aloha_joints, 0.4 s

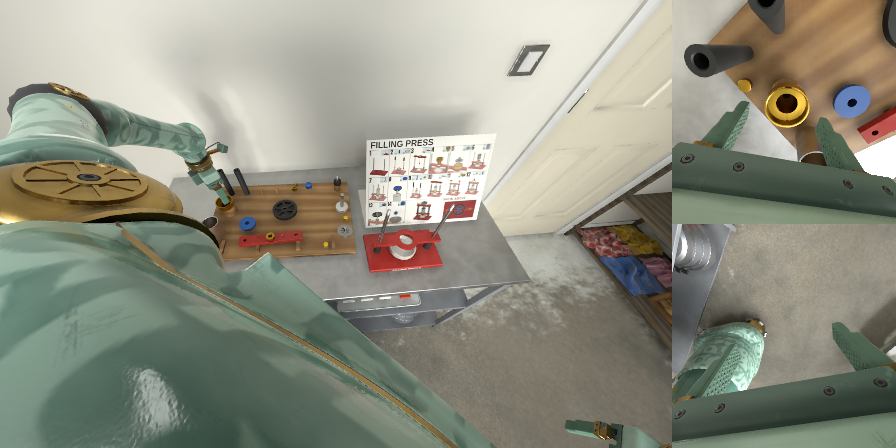R joints 24 65 -53 89 85 -73 42, 351 -448 844, 0 0 -100, 0 -100 0, 110. L joints 57 86 -103 61 130 -55 -27, 240 702 909, 0 1 -100, -12 -99 -1, 80. Torso joints 454. Base. Head 40 55. Camera 88 47 1481, 44 37 -82, 64 -77 0
[0.998, 1.508, -1.793, 1.073, 2.271, -0.965, -0.464, 0.73, 0.420, 1.130, -0.929, 1.545, 1.476, -1.278, 0.724, 1.00, 0.454, 0.000, 0.000, 0.000, 0.695, 0.954]

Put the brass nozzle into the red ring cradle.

[0.985, 1.496, -1.796, 1.063, 2.282, -0.947, -0.478, 0.73, 0.420, 1.130, -0.929, 1.545, 1.476, -1.278, 0.724, 1.00, 0.454, 0.000, 0.000, 0.000, 0.695, 0.954]
